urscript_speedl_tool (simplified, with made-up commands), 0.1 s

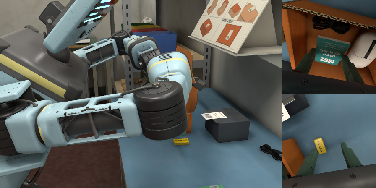R 118 400 826, 22 98 -1, -6 0 -100, 55. L 91 414 995, 29 96 4, -16 1 99, 60. Base. Camera 474, -1 32 95, 100 3 0

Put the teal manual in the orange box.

right: speedl(in_tool([0.000, 0.000, 0.000, 0.00, 0.00, 0.00]), a=5)
right: rq_move(128)
left: speedl(in_tool([0.026, 0.004, 0.086, 0.00, 0.00, 0.00]), a=5)
left: rq_move(126)
set_base([0.000, 0.000, 0.00])
